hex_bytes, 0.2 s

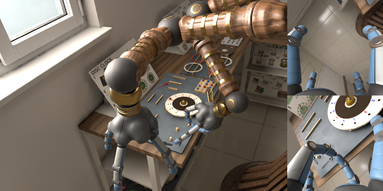R 124 809 851, -55 72 43, 59 70 -41, 6, tips 0 -12 164, 126 0 171, 0 13 164, -127 0 172. L -80 577 487, 0 100 0, 48 0 88, 195, tips 0 110 179, 110 0 179, 0 -110 179, -110 0 179. Camera 867, -7 59 80, 99 11 0

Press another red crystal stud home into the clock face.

8047C77C47EC866401FFF800800800800800800800800800800800800800800800800800800000800800800800800800800800800800800800
